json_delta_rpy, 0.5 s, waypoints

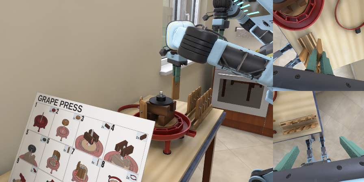R 412 -130 1175, 0 0 -100, 0 -100 0, 110. L 520 145 1024, -1 0 -100, 79 -61 0, 11. Base. Camera 149 1008 1264, 55 -78 -31, -82 -57 -1

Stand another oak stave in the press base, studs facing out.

{"right": {"position": {"x": -0.1, "y": -0.1, "z": 0.0}}, "left": {"position": {"x": 42.0, "y": 65.1, "z": -4.5}, "rotation": {"roll": -0.1, "pitch": -0.3, "yaw": -54.5}, "grip": 0.00}, "base": {"forward": -0.1, "left": 0.1, "turn_left": 0.0}}
